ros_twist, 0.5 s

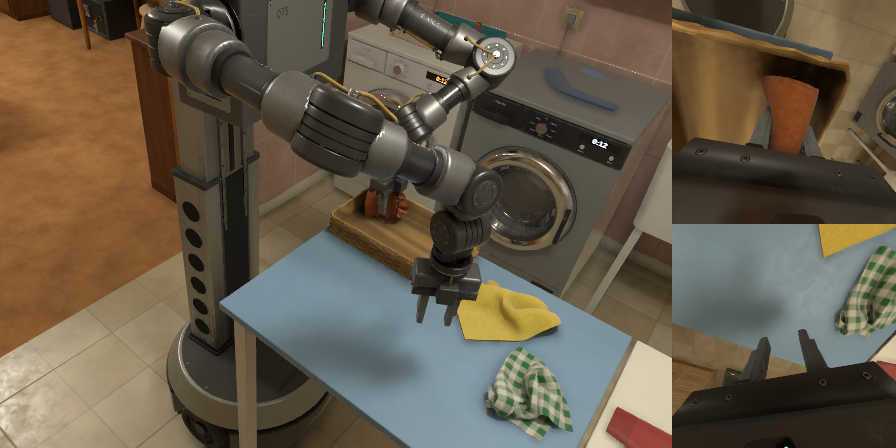R 597 -194 162, 0 0 -100, 87 50 0, 40. L 298 192 45, 0 10 -99, 11 99 10, 28. Base. Camera 769 -894 903, -39 68 -62, 83 55 9

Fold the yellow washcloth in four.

right_twist: {linear: {x: 0.000, y: 0.000, z: 0.000}, angular: {x: 0.00, y: 0.00, z: 0.00}}
right_gripper: {position: 0.040}
left_twist: {linear: {x: 0.000, y: -0.005, z: -0.017}, angular: {x: -0.11, y: 0.00, z: 0.00}}
left_gripper: {position: 0.056}
cmd_vel: {linear: {x: 0.000, y: 0.000}, angular: {z: 0.000}}
